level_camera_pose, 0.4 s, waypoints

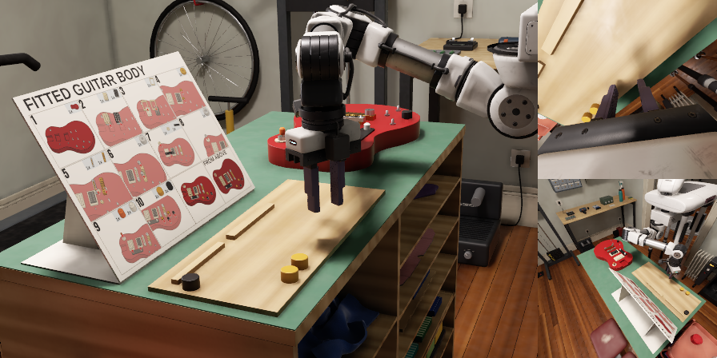R 70 388 1015, 1 100 0, 84 -1 55, 35. Base. Camera 1335, -2 32 95, 100 5 0
R518597504501600500584499555035 B500500500

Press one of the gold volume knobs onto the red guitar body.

R507602477500600500587500549035
